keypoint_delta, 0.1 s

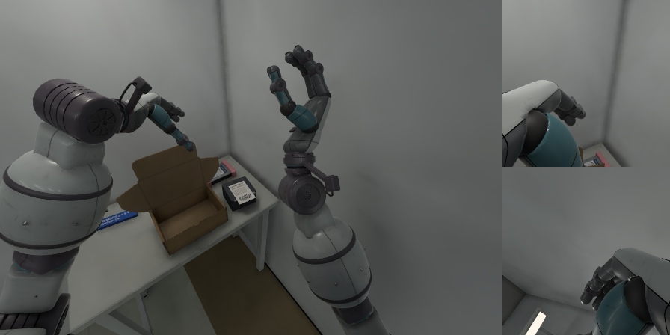R 67 98 405, -56 -80 22, 66 -27 70, 46, tips 21 25 153, 30 91 155, 6 92 154. L -193 279 495, 50 78 38, 40 18 -90, 119, tips 21 14 152, 30 -130 154, 6 -130 154. Base. Camera 710, 0 65 76, 100 0 0

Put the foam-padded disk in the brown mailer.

R500500500504498502498501496t500500500i500500500m500500500 L508510511496502500495503500t500500500 B500500500
